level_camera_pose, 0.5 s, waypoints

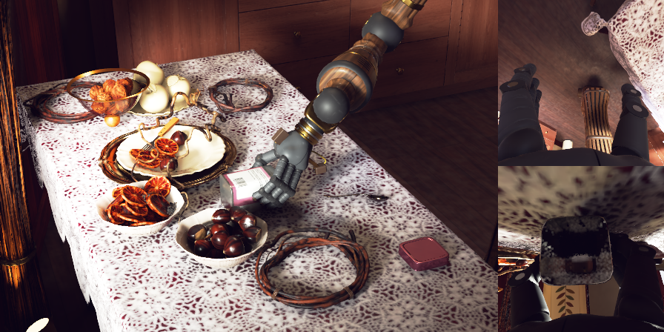R 1 891 1509, -67 70 -27, 38 0 -93, 72, tips 0 -50 145, 23 38 147, 0 40 147, -23 39 147. L 659 737 1031, 0 100 0, -91 0 41, 126, tips 0 76 145, 23 -74 147, 0 -74 147, -23 -74 147. Camera 931, -1 48 88, 100 2 0
R500723627433570473538500407072t500500500i500500500m500500500r500500500 L665684508500600500409500541126t500500500i500500500m500500500r500500500

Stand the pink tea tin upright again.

R500723627433570473538501407053t500533495i500484498m500483498r500484498
